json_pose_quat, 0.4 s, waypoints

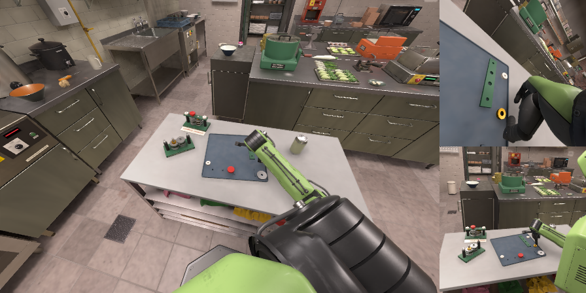R 414 -445 42, -22 -14 -97, 53 -85 0, 18, tips 16 23 106, 17 70 107, 6 43 74, -10 40 66. Head -28 49. Camera 119 -37 633, 58 -31 -75, -48 -88 0
{"arm": {"position": [0.414, -0.445, 0.042], "rotation": [0.036, 0.954, 0.272, -0.125], "gripper": 0.018, "thumb": [0.016, 0.023, 0.106], "index": [0.017, 0.070, 0.107], "middle": [0.006, 0.043, 0.074], "ring": [-0.010, 0.040, 0.066]}, "head": [-0.495, 0.847]}

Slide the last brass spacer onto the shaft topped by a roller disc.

{"arm": {"position": [0.413, -0.444, 0.008], "rotation": [0.037, 0.945, 0.305, -0.114], "gripper": 0.019, "thumb": [0.017, 0.024, 0.107], "index": [0.017, 0.071, 0.108]}}
